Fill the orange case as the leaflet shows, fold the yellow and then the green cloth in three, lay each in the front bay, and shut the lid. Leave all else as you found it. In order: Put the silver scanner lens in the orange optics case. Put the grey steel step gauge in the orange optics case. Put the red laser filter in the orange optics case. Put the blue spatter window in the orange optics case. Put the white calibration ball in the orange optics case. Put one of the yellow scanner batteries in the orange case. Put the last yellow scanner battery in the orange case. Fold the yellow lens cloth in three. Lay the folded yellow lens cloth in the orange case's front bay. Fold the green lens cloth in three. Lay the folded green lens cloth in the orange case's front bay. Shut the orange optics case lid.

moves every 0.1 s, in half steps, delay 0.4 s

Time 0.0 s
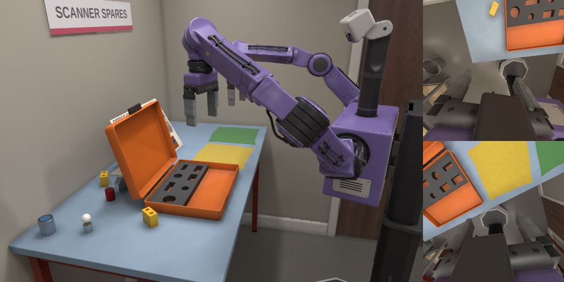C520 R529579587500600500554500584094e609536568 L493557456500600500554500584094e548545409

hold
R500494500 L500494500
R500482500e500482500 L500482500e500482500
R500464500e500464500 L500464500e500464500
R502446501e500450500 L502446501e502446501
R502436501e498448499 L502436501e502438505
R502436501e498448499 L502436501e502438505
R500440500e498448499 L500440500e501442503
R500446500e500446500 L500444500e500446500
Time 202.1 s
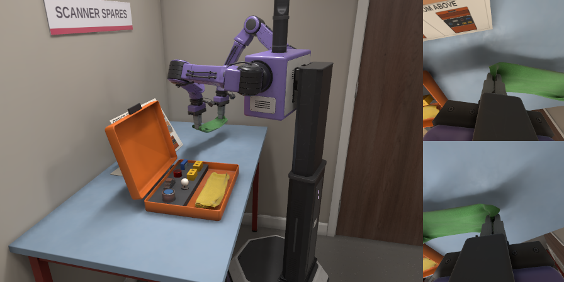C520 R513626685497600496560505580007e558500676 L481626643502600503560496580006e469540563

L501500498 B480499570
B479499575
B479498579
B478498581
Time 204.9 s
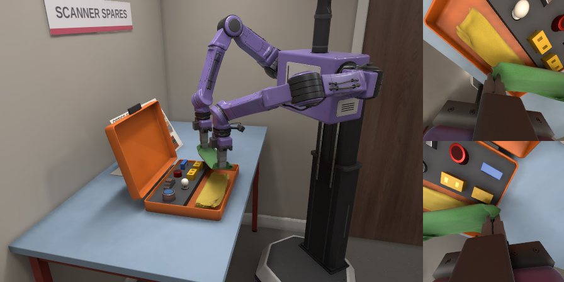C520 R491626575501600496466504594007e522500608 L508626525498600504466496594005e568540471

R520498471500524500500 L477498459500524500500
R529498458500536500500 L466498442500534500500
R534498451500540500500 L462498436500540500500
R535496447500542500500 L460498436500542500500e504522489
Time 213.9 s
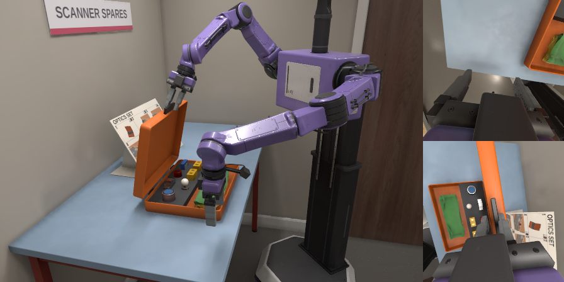C520 R463570536459588475410465525024e534488609 L500628448501600504525496597094e580552456

R549524489507500520500e562494449
Re505500498
Re456502537
Re430506559
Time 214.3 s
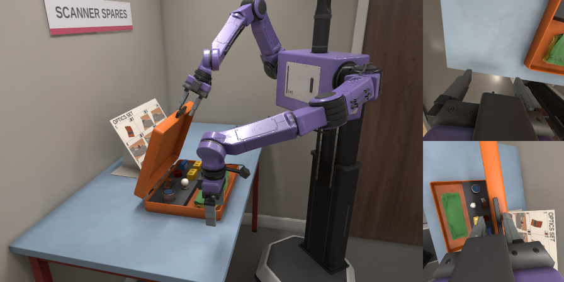C520 R475573533449583478414454523040e549482598 L500628448501600504525496597094e580552456

Re416514569
Re410526575
Re404538577
R510506497500500506515e424538554
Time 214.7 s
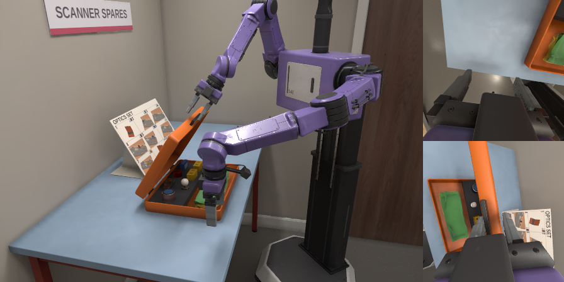C520 R482576531442579481419446522040e554481594 L500628447500600505525496597094e580552456

R531518492503500516500e468520505
R552532486506500524523e513502454
R565544480507500526500e541496421
R571554478506500524514e547500409
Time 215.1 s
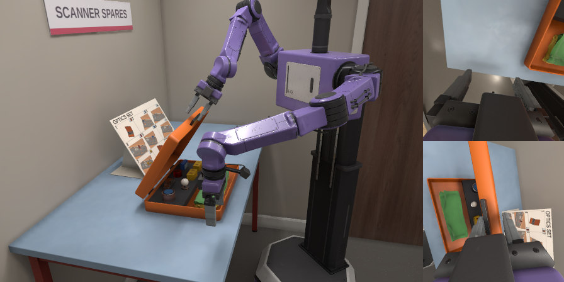C520 R481576531442579481418446521040e540484605 L500628448500600504525496597094e580552456

R568564479504500517500e541512409
R564576484504500512507e533522412
R561588485e508540422
R559596486e472560438
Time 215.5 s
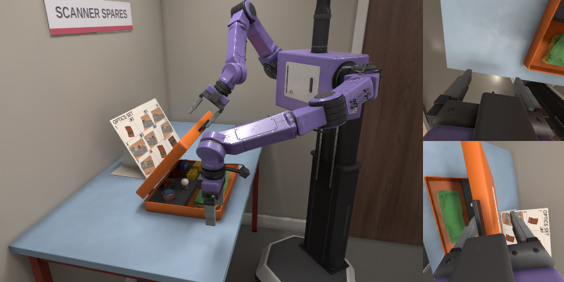C520 R488581530434573482425438520072e538487602 L500628448501600504525496597094e580552456

R555602485e440580454
R550602487e426594463
R543602488e428602469
R533596491e436604476
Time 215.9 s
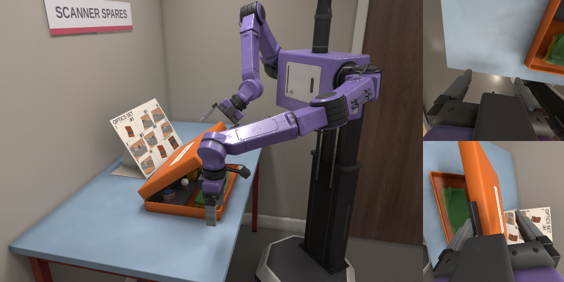C520 R499592526428568484430431519094e544490588 L500628448500600504525496597094e580552456

R528590494e451598477
R521582495e459592484
R516572497e469580486
R511564498e476572489
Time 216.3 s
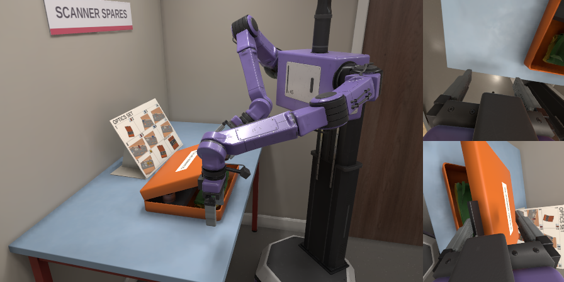C520 R507607524428568484431431519094e534504580 L500628447500600504525496597094e580552456

R509554499e475566499
R506546500e477558504
R504538501
R502530501
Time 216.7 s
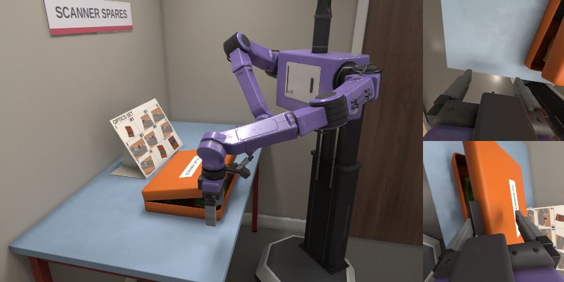C520 R511623523428568484431431519094e527519576 L500628447500600504525496597094e580552456

R502524501
R500520500
R499516502
R499514502
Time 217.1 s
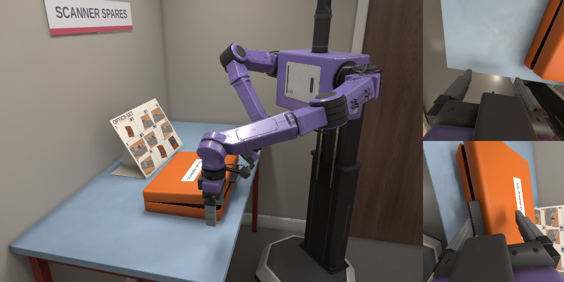C520 R513631523428568484430431519094e523529576 L500628447500600504525496597094e580552456

R499510502
R499510502e498514499
R499510502e491520507
R499510502e491520507
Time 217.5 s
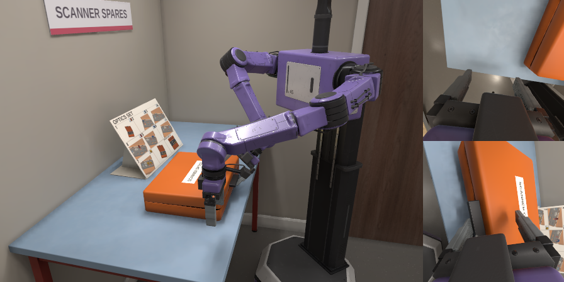C520 R513635523428568484430431519094e524532575 L500628447500600504525496597094e580552456

Re493512506
hold
hold
hold
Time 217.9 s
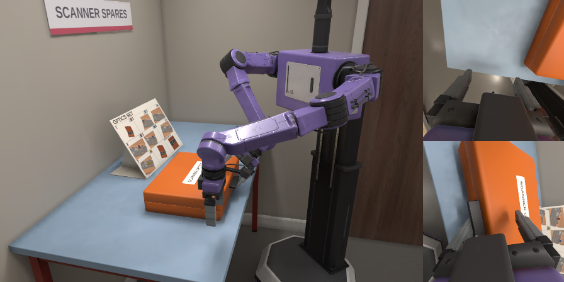C520 R513637523428568484431431519093e523534575 L500628447500600504525496597094e580552456

hold
R514486503
R528472506
R542448507
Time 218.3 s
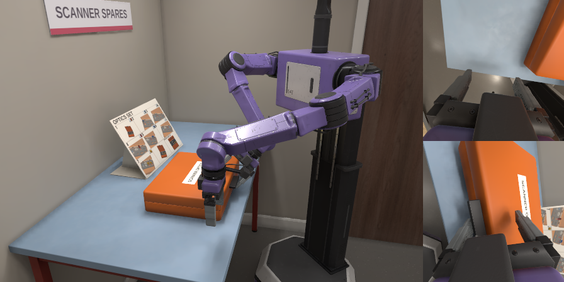C520 R513638523428568484430431519093e522536576 L500628448500600504525496597094e580552456

R546430509e509448504
R538414508e505438515
R525410507e502436524
R513420505e502444524
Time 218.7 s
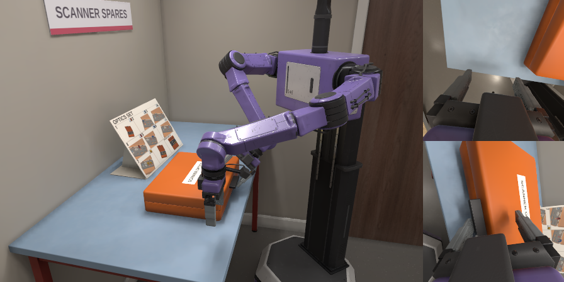C520 R515636523428568484430431519093e523534575 L500628448500600504525496597094e580552456

R507438503
R504462501
hold
hold
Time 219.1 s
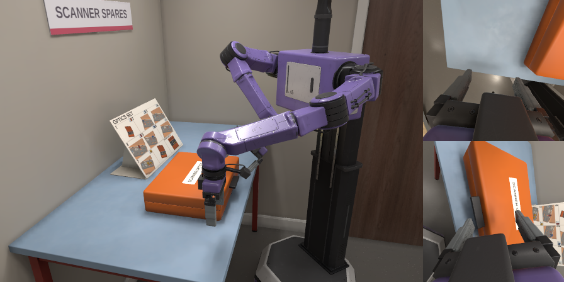C520 R521626524428568484430431519093e524525577 L500628447500600504525496597094e580552456

hold
hold
hold
hold
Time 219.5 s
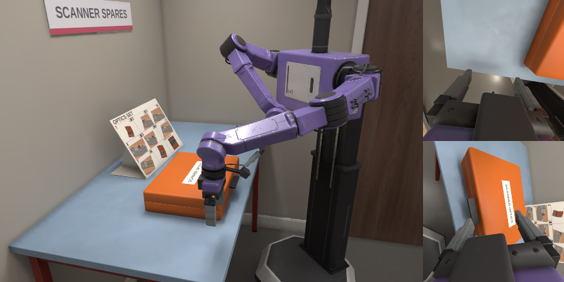C520 R522616525428568484430431519093e524519580 L500628448500600504525496597094e580552456

hold
hold
hold
R500500500
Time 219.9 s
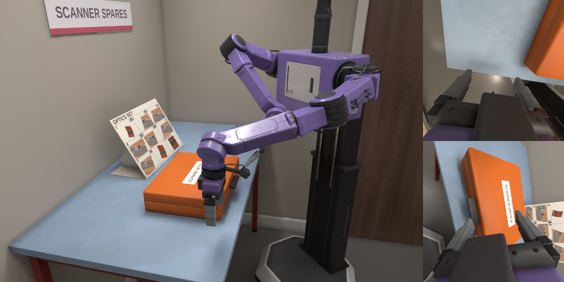C520 R522616525428568484430431519093e524519580 L500628448500600504525496597094e580552456

hold
hold
hold
hold
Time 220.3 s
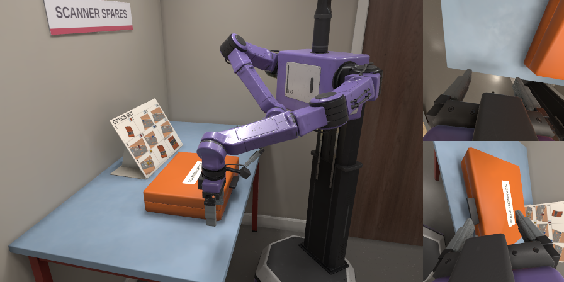C520 R522616525428568484430431519093e524519580 L500628448500600504525496597094e580552456

done
